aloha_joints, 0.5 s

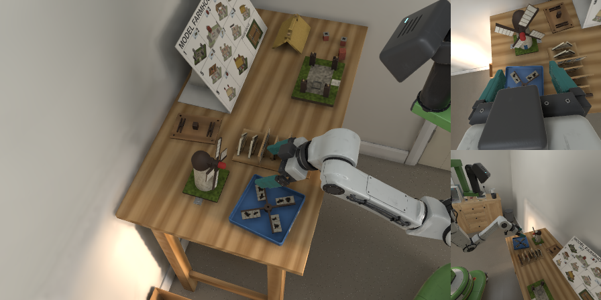R joints -129 17 88 124 -26 -76 6, 722 270 1007, 68 28 -68, 38 -93 0, 94. Torso joints 557. Camera 346 726 1983, 42 -36 -83, -74 -67 -8
[-2.250, 0.297, 1.538, 2.166, -0.451, -1.322, 0.111, 1.00, 0.557]

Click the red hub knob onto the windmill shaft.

done
